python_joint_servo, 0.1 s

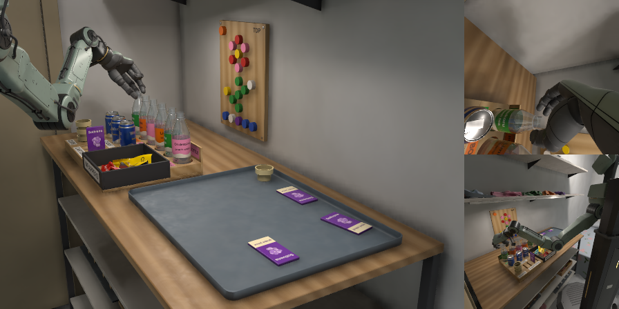R joints -92 49 77 -32 -84 -17, 188 751 186, 60 -1 -80, 4 100 2, 43, tips 19 24 148, 31 86 150, 8 86 150, -13 50 74. Torso joints 514. Base. Camera 684 -979 523, -9 95 -31, 100 9 0
arm.servo_j([-1.601, 0.851, 1.346, -0.552, -1.469, -0.303])
arm.gripper.move(0.043)
arm.move_thumb(0.019, 0.024, 0.148)
arm.move_index(0.031, 0.086, 0.150)
arm.move_middle(0.008, 0.086, 0.150)
arm.move_ring(-0.013, 0.050, 0.074)
torso.move(0.514)
base.move(0.000, 0.000, 0.000)

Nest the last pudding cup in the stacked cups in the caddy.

arm.move_thumb(0.019, 0.025, 0.149)
arm.move_index(0.031, 0.087, 0.150)
arm.move_ring(-0.013, 0.049, 0.079)
